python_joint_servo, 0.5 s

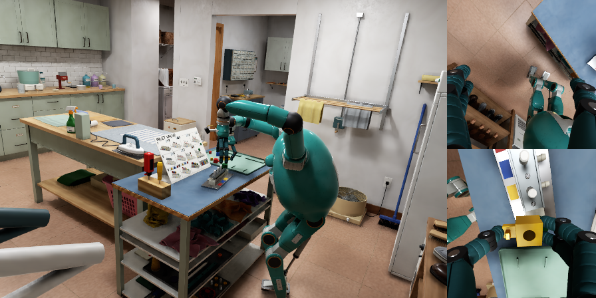R joints 102 55 -62 112 97 -99 105, 432 -101 969, -1 0 -100, 91 -41 -1, 45, tips 0 -31 145, 12 31 146, -12 31 146. L joints 21 136 7 91 -45 94 -58, 398 426 1156, 0 -1 -100, 35 -94 1, 126, tips 0 75 145, 12 -74 147, -12 -74 147. Torso joints 428. Base. Camera 198 1747 1597, 14 -95 -29, -98 -16 7
right.servo_j([1.787, 0.968, -1.076, 1.962, 1.698, -1.721, 1.827])
right.gripper.move(0.045)
right.move_thumb(0.000, -0.031, 0.145)
right.move_index(0.012, 0.031, 0.146)
right.move_middle(-0.012, 0.031, 0.146)
left.servo_j([0.373, 2.369, 0.121, 1.583, -0.784, 1.646, -1.015])
left.gripper.move(0.126)
left.move_thumb(0.000, 0.075, 0.145)
left.move_index(0.012, -0.074, 0.147)
left.move_middle(-0.012, -0.074, 0.147)
torso.move(0.428)
base.move(0.000, 0.000, 0.000)

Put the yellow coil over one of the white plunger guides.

right.servo_j([1.788, 0.966, -1.076, 1.962, 1.698, -1.721, 1.828])
right.gripper.move(0.030)
right.move_thumb(0.000, -0.019, 0.142)
right.move_index(0.012, 0.021, 0.144)
right.move_middle(-0.012, 0.020, 0.144)
left.servo_j([0.373, 2.367, 0.120, 1.582, -0.785, 1.646, -1.016])
base.move(0.010, -0.044, 0.143)
